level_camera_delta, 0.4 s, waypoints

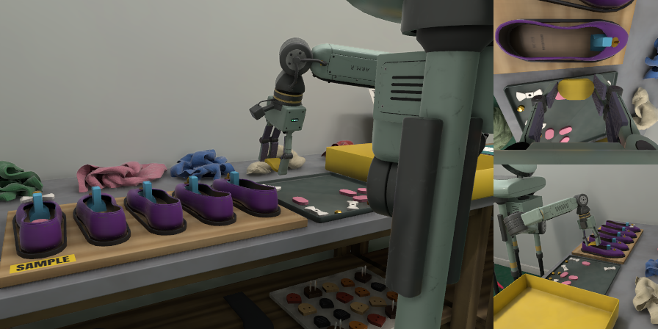R 70 183 916, -13 96 26, -45 -29 85, 60. Base. Camera 1131, 0 21 98, 100 -1 0

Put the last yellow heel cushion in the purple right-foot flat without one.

R447501451511498506499 B500500500
